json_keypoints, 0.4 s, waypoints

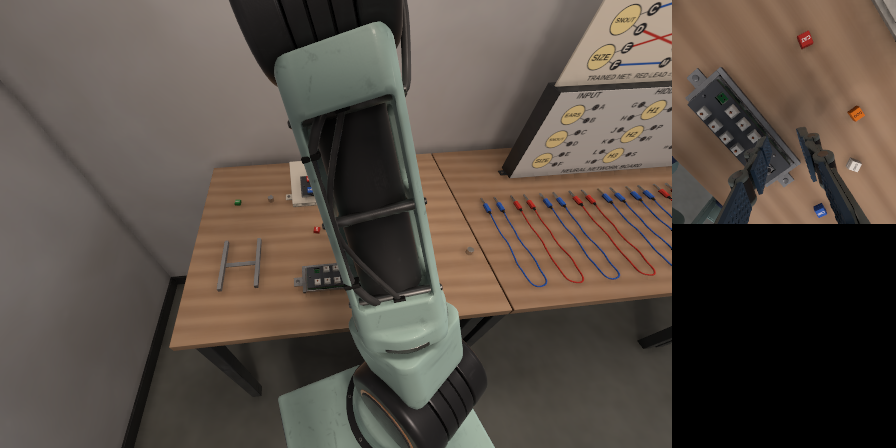R 386 -78 69, -1 1 -100, 81 -59 -1, 38. Base. Camera -7 109 664, 60 -22 -77, -34 -94 0
{"arm": {"points": [386.6, -79.2, 188.8, 362.5, -61.1, 69.1, 409.2, -95.5, 68.6]}, "base": [0.0, 0.0, 0.000]}

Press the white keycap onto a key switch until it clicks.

{"arm": {"points": [409.4, -184.6, 181.4, 397.3, -157.6, 61.5, 421.0, -210.6, 61.3]}, "base": [0.0, 0.1, 0.000]}
